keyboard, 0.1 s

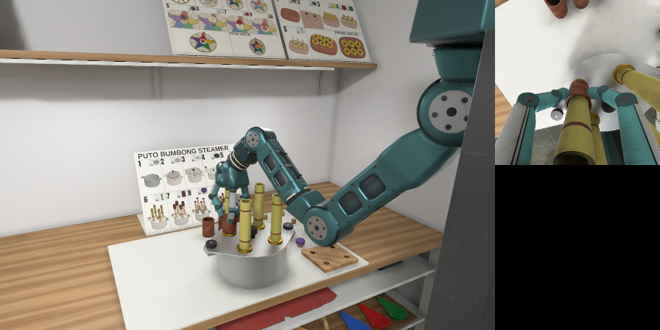R -42 403 868, -6 100 5, 92 8 -37, 33, tips 0 -24 152, 22 13 152, -22 13 152. Base. Camera 573, 1 28 96, 100 -2 0

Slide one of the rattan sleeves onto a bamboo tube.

> f1 s1 x15
